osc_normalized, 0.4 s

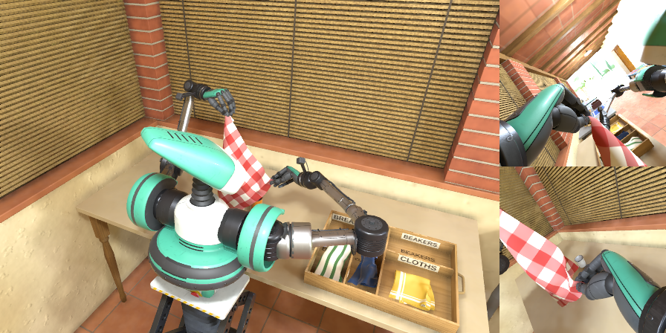R 450 -62 1097, -29 81 -51, 93 36 3, 0, tips 13 38 125, 21 49 125, 4 50 126, -13 47 122, -28 49 109. L 437 130 1367, -19 -72 -67, 17 65 -74, 0, tips 12 -37 125, 21 -48 125, 4 -48 125, -13 -47 121, -28 -49 110. Base. Camera -645 -499 1915, 76 37 -54, 44 -90 -1

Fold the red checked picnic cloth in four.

[0.062, -0.128, 0.206, -0.167, -0.122, -0.024, 1.00, 0.000, 0.000, 0.000, 0.000, 0.000, 0.000, 0.000, 0.000, 0.000, 0.000, 0.000, 0.000, 0.000, 0.000, 0.000, 0.061, 0.065, -0.006, 0.019, -0.010, 0.064, 1.00, 0.000, 0.000, 0.000, 0.000, 0.000, 0.000, 0.000, 0.000, 0.000, 0.000, 0.000, 0.000, 0.000, 0.000, 0.000, 0.000, 0.000, 0.000]
